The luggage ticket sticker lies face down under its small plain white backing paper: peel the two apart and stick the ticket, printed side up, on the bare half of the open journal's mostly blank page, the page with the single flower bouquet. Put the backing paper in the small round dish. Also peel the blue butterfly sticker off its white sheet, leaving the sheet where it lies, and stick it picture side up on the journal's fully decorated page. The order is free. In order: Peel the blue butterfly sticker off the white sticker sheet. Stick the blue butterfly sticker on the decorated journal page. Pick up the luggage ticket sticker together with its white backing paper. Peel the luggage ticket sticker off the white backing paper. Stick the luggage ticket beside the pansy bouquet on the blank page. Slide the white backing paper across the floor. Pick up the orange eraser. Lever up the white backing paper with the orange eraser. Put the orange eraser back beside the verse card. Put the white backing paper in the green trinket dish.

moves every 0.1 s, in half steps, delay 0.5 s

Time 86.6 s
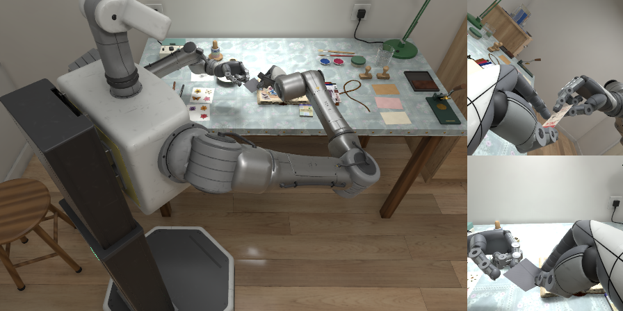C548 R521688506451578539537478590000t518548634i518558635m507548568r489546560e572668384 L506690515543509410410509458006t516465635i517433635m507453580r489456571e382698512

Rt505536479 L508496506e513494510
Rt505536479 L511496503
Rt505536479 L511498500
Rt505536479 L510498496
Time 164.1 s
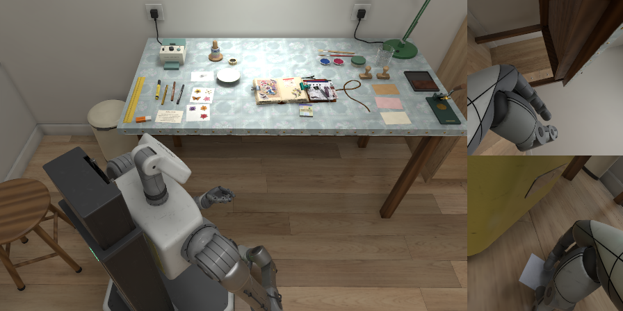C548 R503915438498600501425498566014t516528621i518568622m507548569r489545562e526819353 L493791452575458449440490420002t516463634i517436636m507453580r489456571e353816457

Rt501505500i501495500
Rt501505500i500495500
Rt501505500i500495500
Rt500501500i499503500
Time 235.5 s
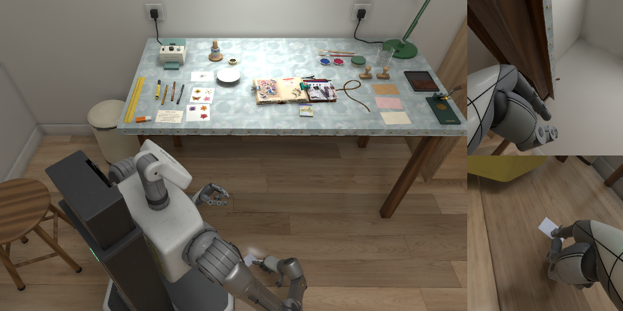C548 R539914422500600499428500570000t529590595i528639621m506547580r489544571e541815341 L488787447586489449458544420002t516463634i517436636m507453580r489456571e350820456

R500506500i500501500
R499510501
R500510500
R501510499
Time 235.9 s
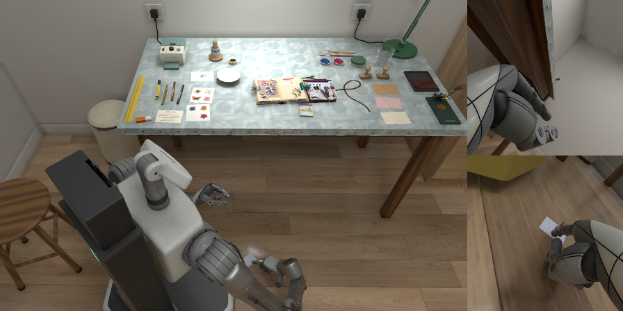C548 R538914422500600499428500570000t529590595i528639620m506547580r489544571e540815341 L488787447586489449458544420002t516463634i517436636m507453580r489456571e350820456

R501510499
R501512499
R503514497i500502499
R500514497i499503497
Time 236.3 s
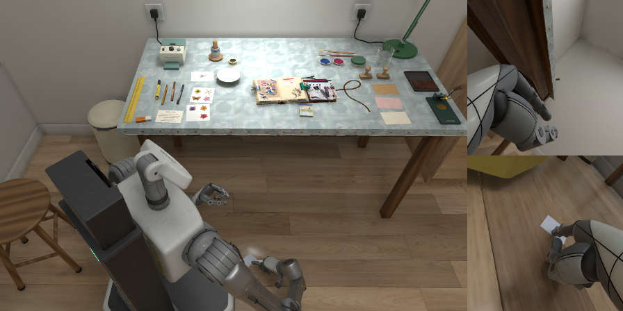C548 R538916422500600499428500570000t529590595i528641619m506547580r489544571e540816342 L488787447586489449459544420002t516463634i517436636m507453580r489456571e350820456

R497516500i499504496
R494516503i499505496
R494518506i499505496
hold
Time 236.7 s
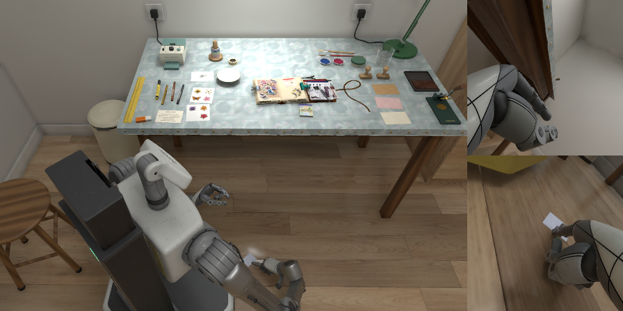C548 R539918422499600500428500570000t529590595i528643618m506547580r489544571e539817343 L488787447586489449459544420002t516463634i517436636m507453580r489456571e350820456

R497508503i499501499
Ri499501499
Ri499502498
R499504501i500502498
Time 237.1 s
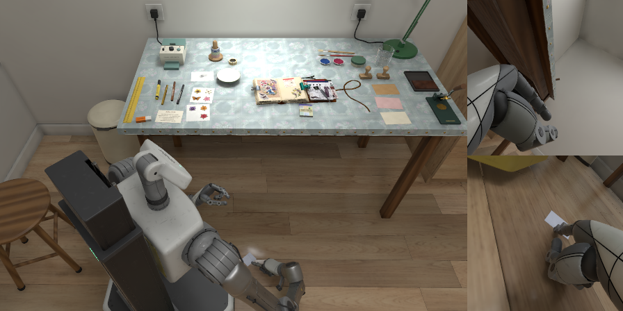C548 R539920422497600501428497570000t529590595i527648613m506547580r489544571e537818344 L488787447586489449458544420002t516463634i517436636m507453580r489456571e350820456

Ri500502498
Ri499502498
R500496500i499502498
R501486499i499502498
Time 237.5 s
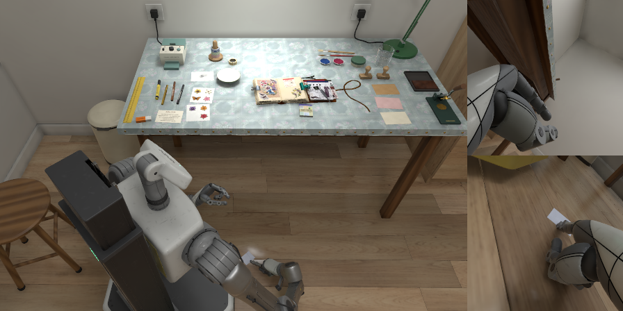C548 R538921422498600501428498570000t529590595i527652608m506547580r489544571e536819345 L488787447586489449459544420002t516463634i517436636m507453580r489456571e350820456

R501478499i500502498
R501474499497500497500
R497474503494500494500
R494476509490500490500
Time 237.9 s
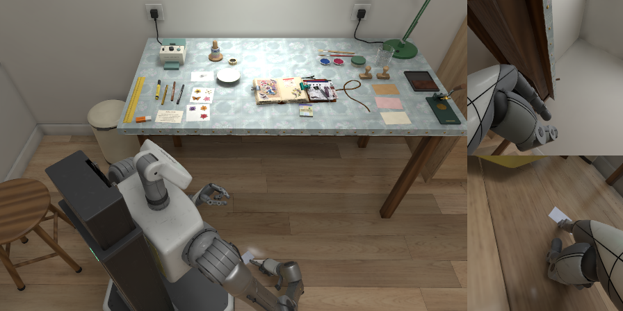C548 R538921422499600500428499570000t529590595i526655605m506547580r489544571e537819346 L488787447586489449459544420002t516463634i517436636m507453580r489456571e350820456

R489476514486500486500
R489476514483500486500
R490482513486500489500
R493490507490500493500
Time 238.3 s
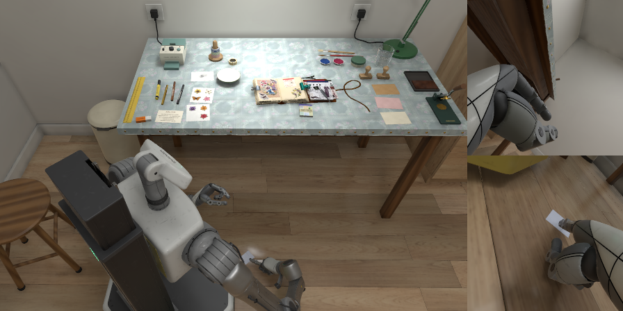C548 R538917422501600498428502570000t529590595i526656604m506547580r489544571e539817343 L488787447586489449458544420002t516463634i517436636m507453580r489456571e350820456

hold
R499498501
hold
hold
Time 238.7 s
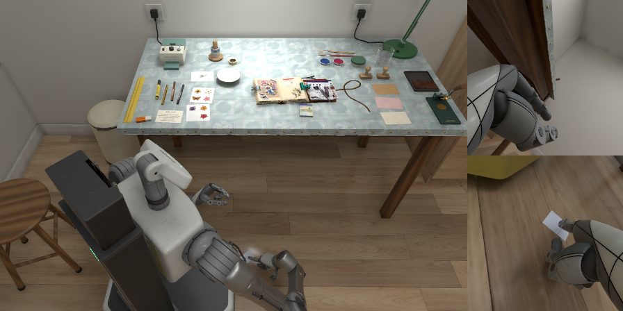C548 R537912424510599488429516569000t529590595i526656604m506547580r489544571e546812345 L488787447586489449459544420002t516463634i517436636m507453580r489456571e350820456

Rt500499504i502504495
Rt496485519i501487513
Rt493475526i501487513
Rt494475523i500487513
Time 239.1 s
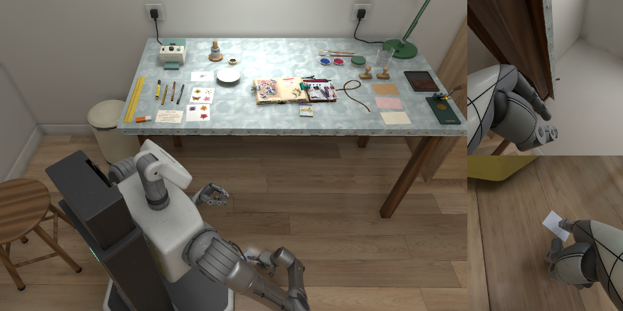C548 R536912424512598485430519568000t529590595i526656604m506547580r489544571e548810347 L488787447586489449459544420002t516463634i517436636m507453580r489456571e350820456

Rt496482514
hold
Rt499496503
hold
hold
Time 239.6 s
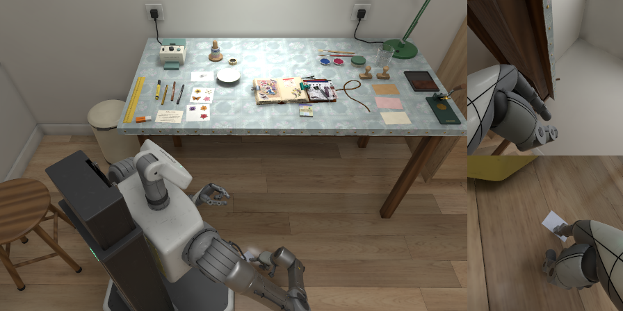C548 R536912425512598485430519568005t524574615i527642618m506547580r489544571e548811347 L488787447586489449459544420002t516463634i517436636m507453580r489456571e350820456

hold
R494498511500488500500i500502498
R488496524500474500500
R482494536501462501500
R479494541500456503500
R479494544500454503500i501504497
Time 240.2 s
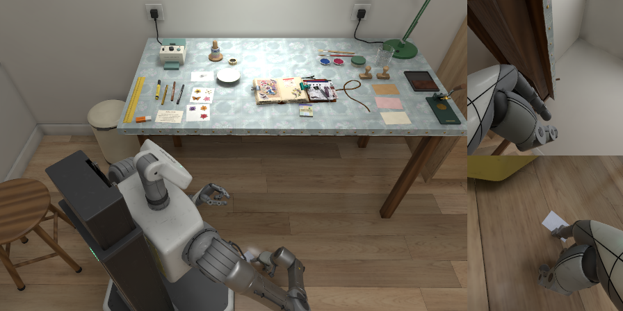C548 R536912425512598485430519568017t521560625i527640620m506547580r489544571e548811347 L488787447586489449459544420002t516463634i517436636m507453580r489456571e350820456

R479494547500452503500
R478494546500452503500i501503498
R478492546500452503500i500499500
R479494544501454501500i500499501
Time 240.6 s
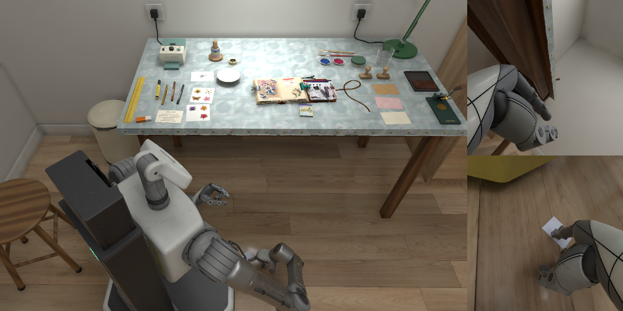C548 R534911429514598488420518556016t521560625i527638621m506547580r489544571e548811353 L488787447586489449459544420002t516463634i517436636m507453580r489456571e350820456

R481496543501456501500
R483500534500464503500
R489502526500472503500
R493506516500484500500
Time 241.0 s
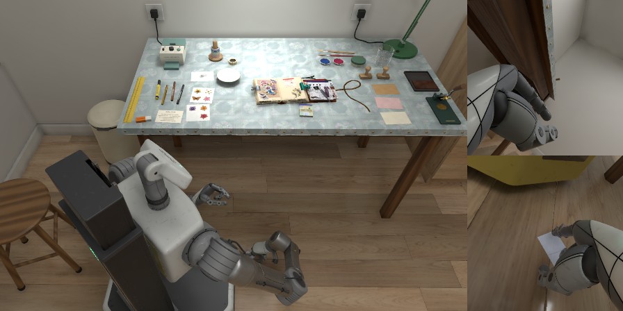C548 R530911438515599493405516526018t521560625i527641619m506547580r489544571e547811368 L488787447586489449459544420002t516463634i517436636m507453580r489456571e350820456

R497508506
hold
hold
hold
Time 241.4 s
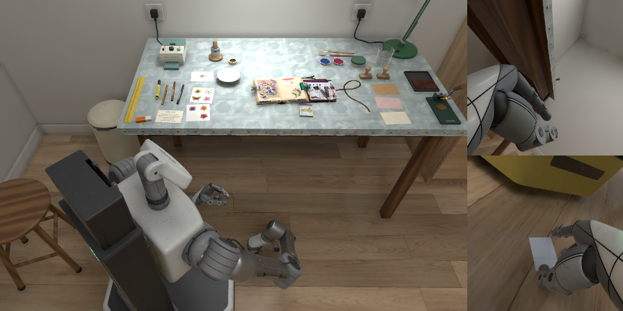C548 R526910447514599499401514496017t521560625i527641619m506547580r489544571e545811383 L488787447586489449459544420002t516463634i517436636m507453580r489456571e350820456

R500500494501506499500
R501500490503512497500
R501500487503516497500
R500498489503516497500
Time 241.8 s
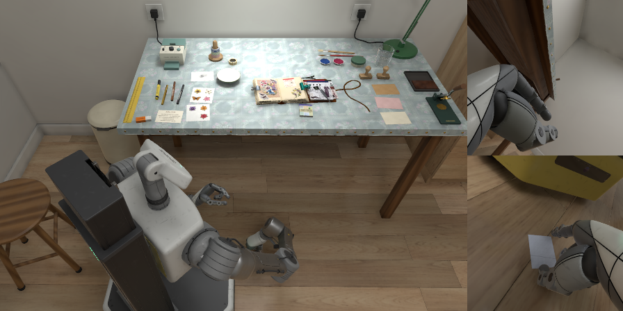C548 R525912449514599500402514489017t521560625i527640620m506547580r489544571e542811387 L488787447586489449459544420002t516463634i517436636m507453580r489456571e350820456

R500500489503514497500
R500504492503510497500
R501506496501506499500
R504506499
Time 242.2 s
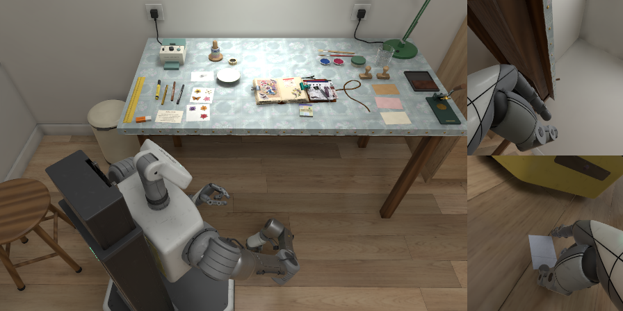C548 R525912448515599500401515493017t521560625i527640620m506547580r489544571e543811384 L488787447586489449459544420002t516463634i517436636m507453580r489456571e350820456

R504506499
R504506499i500502498
R506506500i500504496
R506508500i500506495
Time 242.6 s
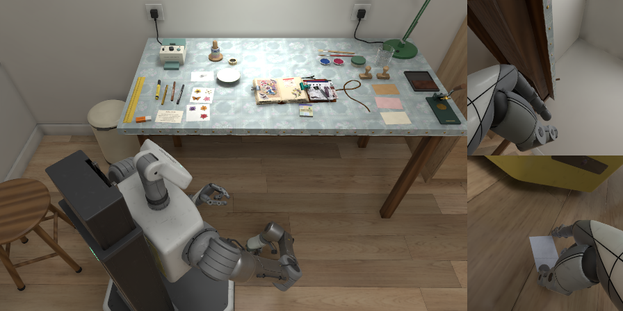C548 R525912446517598500402517503017t521560625i527640620m506547580r489544571e544812379 L488787447586489449459544420002t516463634i517436636m507453580r489456571e350820456

Ri501506495
Ri501506495
Rt500499499i501502497
Rt499494501
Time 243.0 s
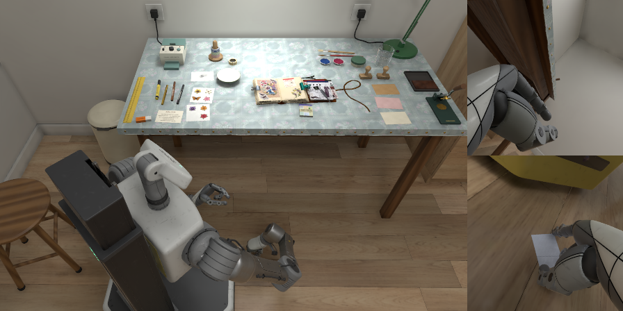C548 R526914445517599500402517504018t521560625i527642618m506547580r489544571e544812379 L488787447586489449459544420002t516463634i517436636m507453580r489456571e350820456

Rt498490502
Rt498490502 E502500
Ri501502498 E517495
Rt501502498 E546486
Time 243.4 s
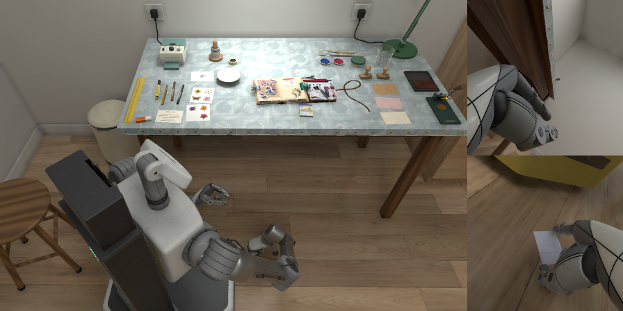C548 R527914446517599500401517504021t521560625i528648613m506547580r489544571e543812380 L488787447586489449459544420002t516463634i517436636m507453580r489456571e350820456

Rt502507496 E581476
Rt501506497 E613466
E631461
E634460
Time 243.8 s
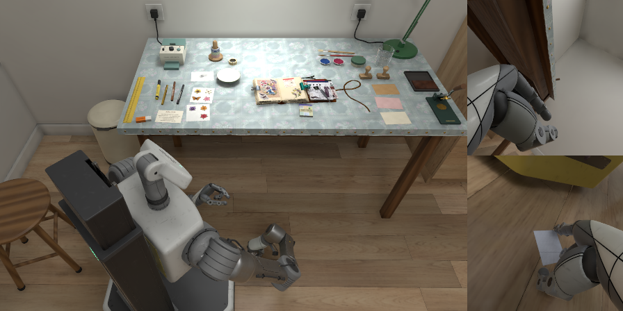C548 R527914446517599500402517504027t520553626i528647614m506547580r489544571e543813380 L488787447586489449459544420002t516463634i517436636m507453580r489456571e350820456

E620464
E591473
E554484
hold
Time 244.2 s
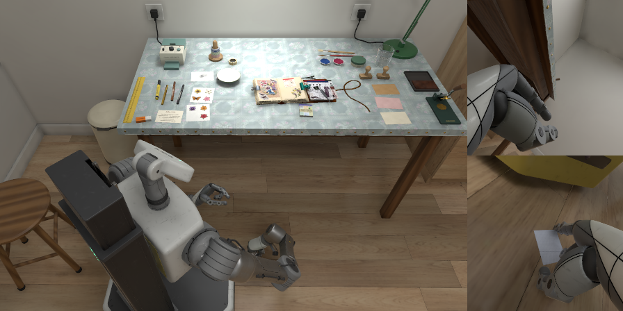C548 R527915445517599500402517504025t521557623i528648613m506547580r489544571e543813380 L488787447586489449459544420002t516463634i517436636m507453580r489456571e350820456

hold
hold
hold
hold
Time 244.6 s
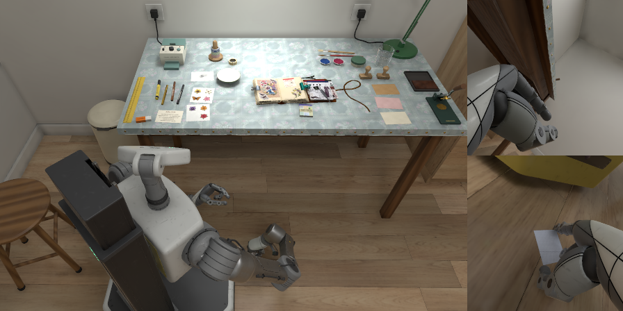C548 R527915445517599500402517504024t521557622i528648613m506547580r489544571e543813380 L488787447586489449459544420002t516463634i517436636m507453580r489456571e350820456

hold
R500494500
R500488498500502498500
R504484494500508498500
R507484486500514498500
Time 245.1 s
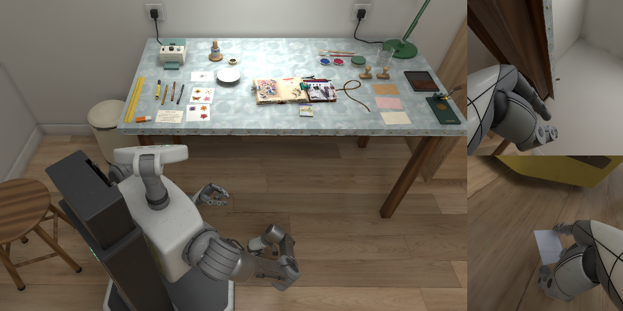C548 R527915446517599500402517504024t521557622i528648613m506547580r489544571e543813380 L488787447586489449459544420002t516463634i517436636m507453580r489456571e350820456

R510488479500524498500
R510494473498532500500
R510496469498536500500
R508496469498536498500
R506498468500536498500
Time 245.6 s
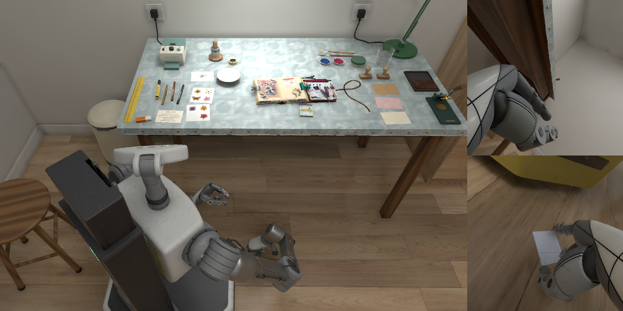C548 R527913445518598500402518506024t521557622i529648613m506547580r489544571e545812378 L488787447586489449459544420002t516463634i517436636m507453580r489456571e350820456

R504498468500538498500
R502498468498538498500e498502446
R500496470498536498500
R498496472498536498500
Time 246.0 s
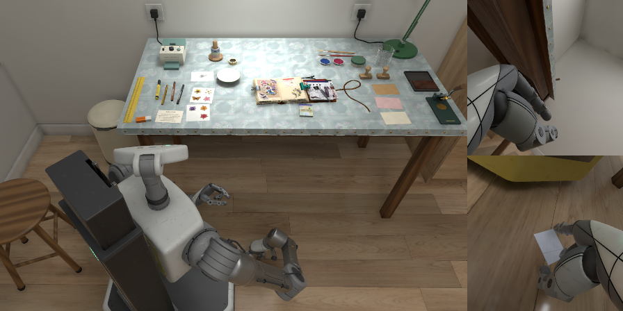C548 R529911440518598495405519526024t521557622i529648613m506547580r489544571e547811369 L488787447586489449459544420002t516463634i517436636m507453580r489456571e350820456

R498498474500534498500
R495502480500528498500
R497504486500520498500
R499508492500512500500
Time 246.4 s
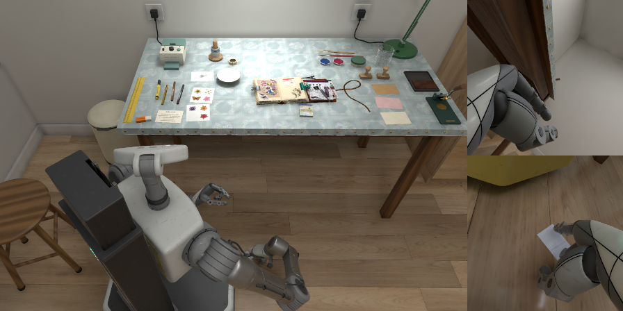C548 R530911433518598489416521550024t521557622i529648613m506547580r489544571e548811358 L488787447586489449458544420002t516463634i517436636m507453580r489456571e350820456

R500510496
R500510500
R500506502
R504502502
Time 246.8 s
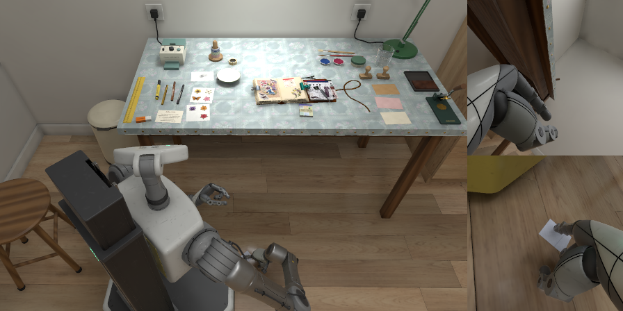C548 R530911427516597484431522569024t521557622i529648613m506547580r489544571e548811349 L488787447586489449458544420002t516463634i517436636m507453580r489456571e350820456

R508500505
R513500509i500502498
R517500513i500502498
R523500516
